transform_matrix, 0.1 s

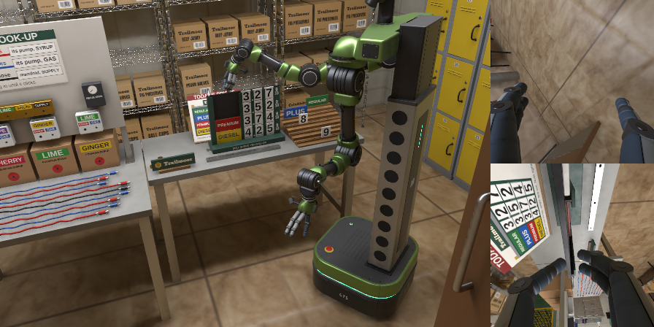R 765 184 1080, 20 37 -91, -85 53 3, 17, tips 0 -18 146, 12 16 147, -12 17 147. L 86 562 693, 1 59 -81, -2 -81 -59, 126, tips 0 75 145, 12 -74 147, -12 -74 147. Base. Camera -593 1667 1760, 56 -66 -49, -78 -62 -6
right matrix: -0.486 -0.850 0.204 0.765 -0.764 0.526 0.373 0.184 -0.424 0.026 -0.905 1.080; gripper: 0.017; thumb: 0.000 -0.018 0.146; index: 0.012 0.016 0.147; middle: -0.012 0.017 0.147
left matrix: 1.000 -0.016 0.014 0.086 -0.021 -0.809 0.588 0.562 0.002 -0.588 -0.809 0.693; gripper: 0.126; thumb: 0.000 0.075 0.145; index: 0.012 -0.074 0.147; middle: -0.012 -0.074 0.147
base: 0.000 0.000 0.000

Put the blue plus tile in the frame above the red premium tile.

right matrix: -0.493 -0.849 0.187 0.765 -0.763 0.526 0.375 0.158 -0.417 0.042 -0.908 1.102; gripper: 0.018; index: 0.012 0.017 0.147; middle: -0.012 0.017 0.146
left matrix: 1.000 -0.016 0.014 0.086 -0.021 -0.808 0.589 0.563 0.002 -0.589 -0.808 0.693
